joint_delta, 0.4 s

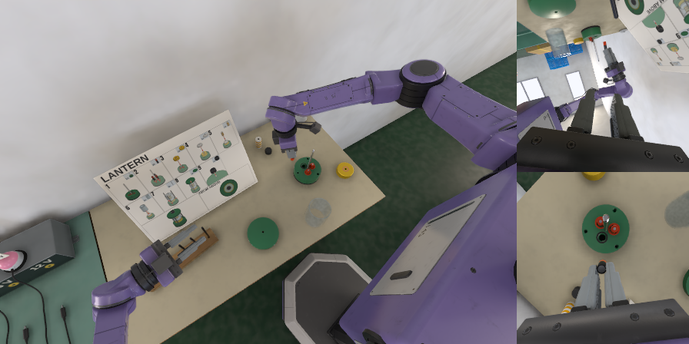R joints 81 27 84 81 50 111 150, 515 -129 126, -16 -15 -98, -75 66 2, 12. L joints 78 75 74 87 152 86 13, 470 274 223, 3 -99 -15, 91 -4 42, 27. Torso joints 827. Base. Camera 249 238 814, 37 -30 -88, -67 -74 -3

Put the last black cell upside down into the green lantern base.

R481522472523483505528488 L499500500499500502499500 B500500500
